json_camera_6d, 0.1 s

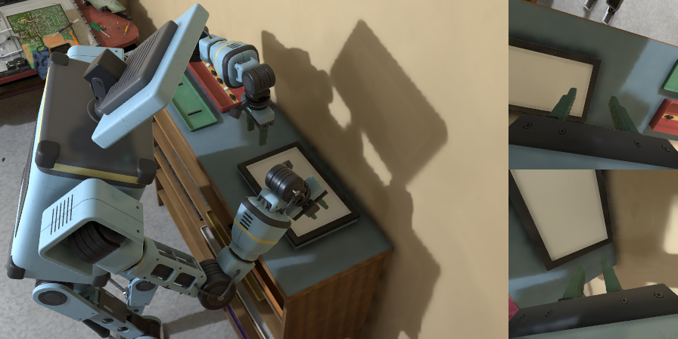R 169 107 1571, 47 36 81, 74 -66 -14, 30. L 7 -104 1750, -2 67 74, -49 -65 58, 60. Camera 1364, 2 -68 -74
{"right": {"position": [0.169, 0.107, 1.571], "rotation": [-0.480, -0.661, 0.577, 0.742, -0.657, -0.135], "gripper": 0.030}, "left": {"position": [0.007, -0.104, 1.750], "rotation": [-0.874, 0.346, -0.341, -0.486, -0.655, 0.579], "gripper": 0.060}}

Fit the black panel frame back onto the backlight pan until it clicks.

{"right": {"position": [0.169, 0.106, 1.571], "rotation": [-0.480, -0.661, 0.577, 0.741, -0.657, -0.136], "gripper": 0.030}, "left": {"position": [0.006, -0.105, 1.749], "rotation": [-0.874, 0.347, -0.339, -0.485, -0.655, 0.580], "gripper": 0.060}}
